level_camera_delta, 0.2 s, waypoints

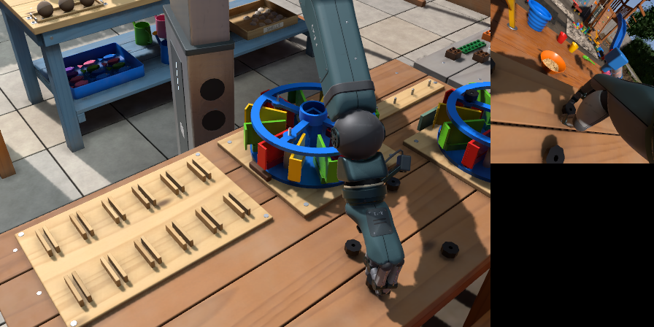R 209 672 523, 0 100 0, 21 0 -98, 11, tips 16 29 124, 16 65 125, 6 44 69. Base. Camera 680, 0 64 77, 100 0 0

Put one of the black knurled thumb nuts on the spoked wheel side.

R500490500500500500489t501512497i501488497m500500497 B500500500
